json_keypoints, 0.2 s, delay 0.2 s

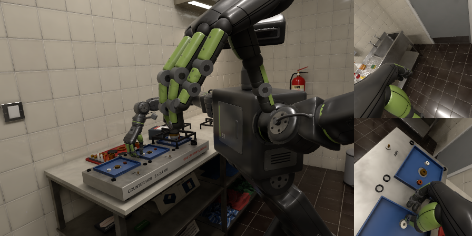R 368 -428 951, -19 -12 -98, 81 54 -22, 13, tips 15 32 125, 24 60 126, 6 60 125, -10 40 66, -22 39 59. L 325 427 1301, 0 0 -100, -100 0 0, 96, tips 15 12 123, 21 -106 124, 4 -106 125, -13 -107 122, -28 -104 102. Base. Camera 437 666 1350, -24 -95 -21, -96 26 -6
{"right": {"points": [389.9, -414.0, 1068.3, 354.3, -436.8, 954.8, 381.0, -419.1, 947.6], "thumb": [14.8, 32.4, 124.7], "index": [23.7, 60.4, 125.6], "middle": [6.4, 60.2, 125.2], "ring": [-9.8, 40.3, 65.7], "little": [-21.5, 39.4, 59.3]}, "left": {"points": [325.1, 427.1, 1421.4, 267.0, 427.0, 1301.5, 383.0, 427.0, 1301.4], "thumb": [15.0, 12.0, 123.1], "index": [21.1, -105.6, 124.2], "middle": [4.0, -106.2, 125.3], "ring": [-12.5, -106.9, 121.5], "little": [-28.1, -104.4, 102.2]}, "base": [0.0, 0.0, 0.000]}

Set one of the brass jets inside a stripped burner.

{"right": {"points": [389.8, -413.9, 1098.3, 353.8, -436.9, 984.9, 381.2, -418.7, 977.5], "thumb": [15.3, 32.0, 124.6], "index": [23.3, 60.9, 125.8], "middle": [6.9, 61.4, 125.4], "ring": [-9.8, 40.2, 66.1], "little": [-21.3, 39.4, 59.5]}, "left": {"points": [325.3, 427.2, 1421.4, 267.3, 427.1, 1301.4, 383.3, 427.1, 1301.3]}, "base": [-0.1, -0.1, 0.000]}
